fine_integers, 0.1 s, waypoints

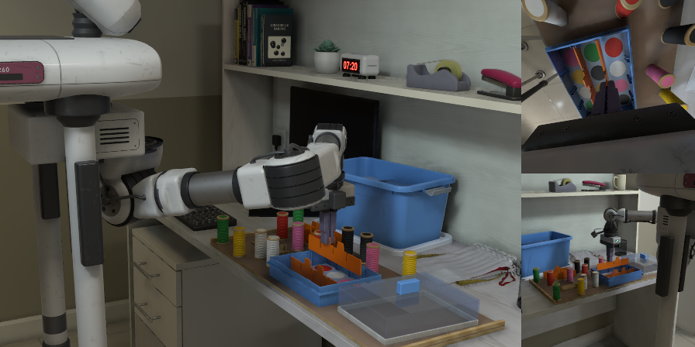R 679 -37 106, 1 0 -100, 100 0 1, 2. Base. Camera -170 -1272 579, 47 86 -22, 88 -48 1
67854,-3655,10586,22124,22218,138,170,0,0,0

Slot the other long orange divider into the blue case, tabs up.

67871,-3642,9096,22111,22229,81,361,13,21,8
